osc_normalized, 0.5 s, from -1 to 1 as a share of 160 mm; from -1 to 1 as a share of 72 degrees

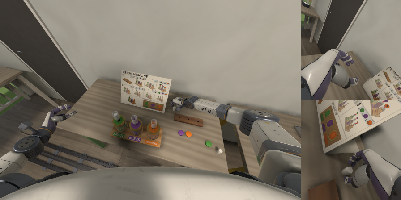R 614 -214 37, 3 2 -100, 85 53 3, 39, tips 15 20 125, 23 73 125, 6 74 125, -9 40 66, -21 39 59. L 437 460 275, 75 -57 -34, -60 -80 0, 45, tips 15 -17 125, 23 -77 125, 6 -76 125, -10 -40 66, -22 -39 60. Base. Head 0 52. Camera 125 0 769, 62 0 -79, 0 -100 0

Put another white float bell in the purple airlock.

[0.000, 0.000, 0.000, 0.000, 0.000, 0.000, 0.59, 0.001, 0.037, 0.000, 0.000, -0.030, 0.000, 0.000, -0.037, 0.000, 0.000, 0.000, 0.000, 0.000, 0.000, 0.000, 0.000, 0.000, 0.000, 0.000, 0.000, 0.000, 0.07, 0.000, 0.000, 0.000, 0.000, 0.000, 0.000, 0.000, 0.000, 0.000, 0.000, 0.000, 0.000, 0.000, 0.000, 0.000, 0.000, 0.000, 0.000, 0.000, 0.000]
